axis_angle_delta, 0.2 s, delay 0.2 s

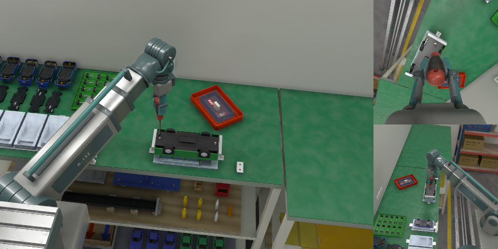R 492 -295 236, 0 0 -100, 84 55 0, 28. Base. Camera -562 -425 1337, 67 2 -74, 9 -99 5

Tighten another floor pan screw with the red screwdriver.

position: -0.2 0.0 -0.6; rotation: 0.00 0.00 1.00 39.7; gripper: 2.3
